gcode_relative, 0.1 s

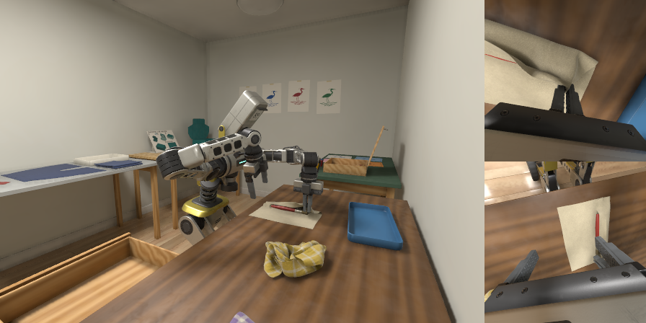R 305 -229 941, 6 29 -96, 1 96 29, 110. L 469 -98 837, 0 0 -100, 100 -2 0, 6. Base. Camera 669 -1086 1203, -45 88 -17, 89 46 0

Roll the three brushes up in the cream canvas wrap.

T1 G91 G1 X0.0 Y0.0 Z0.0 A0.0 B0.0 C0.0 S110.0
T2 G91 G1 X4.6 Y-2.2 Z0.5 A0.0 B0.0 C0.0 S4.4
